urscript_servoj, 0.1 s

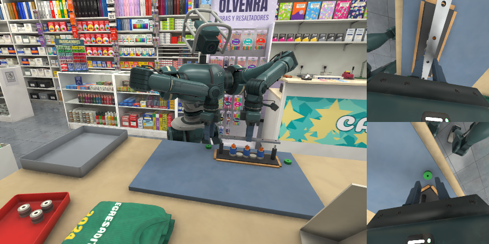R joints 105 33 -104 128 -85 78 -123, 320 -89 83, 1 0 -100, -58 81 -1, 36. L joints 114 13 -115 90 -64 73 126, 457 22 119, -1 0 -100, 85 -53 -1, 22. Torso joints 365. Base. Camera 1043 -482 454, -88 32 -35, 34 94 1
servoj([1.8242, 0.5790, -1.8209, 2.2361, -1.4773, 1.3583, -2.1411]) # right
rq_move(172) # right
servoj([1.9971, 0.2264, -2.0095, 1.5650, -1.1227, 1.2745, 2.1914]) # left
rq_move(205) # left
set_torso([0.365])
set_base([0.000, 0.000, 0.0000])

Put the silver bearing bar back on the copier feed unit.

servoj([1.8252, 0.5795, -1.8199, 2.2363, -1.4755, 1.3587, -2.1417]) # right
servoj([2.0052, 0.2155, -2.0343, 1.5625, -1.1131, 1.2484, 2.1869]) # left
rq_move(255) # left
